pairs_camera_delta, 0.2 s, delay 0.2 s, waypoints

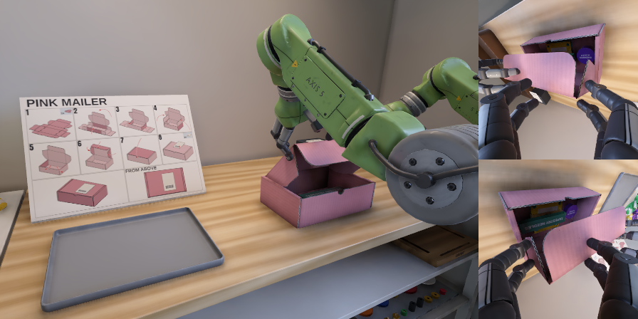R 298 -29 778, -71 62 33, -64 -39 -66, 86, tips 18 -50 146, 18 53 146, -18 52 146, -18 -49 147. L 151 -43 692, 30 58 76, -89 45 0, 83, tips 18 49 146, 18 -50 147, -18 -41 147, -18 40 147. Base. Camera 353, 3 -96 -29

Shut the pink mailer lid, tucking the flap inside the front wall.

R: position x=+0 y=+1 z=+1 rotation rx=-0.1 ry=+0.1 rz=-0.2 grip=-3 thumb thumb_x=+0 thumb_y=+1 thumb_z=+0 index index_x=+0 index_y=-3 index_z=+0 middle middle_x=+0 middle_y=-2 middle_z=+1 ring ring_x=+0 ring_y=+0 ring_z=+0 | L: position x=+6 y=-10 z=+3 rotation rx=-3.8 ry=+11.0 rz=+9.9 grip=-8 thumb thumb_x=+0 thumb_y=-1 thumb_z=+0 index index_x=+0 index_y=+1 index_z=+0 middle middle_x=+0 middle_y=+1 middle_z=+0 ring ring_x=+0 ring_y=-2 ring_z=+0 | base forward=+1 left=+0 turn_left=+0.0
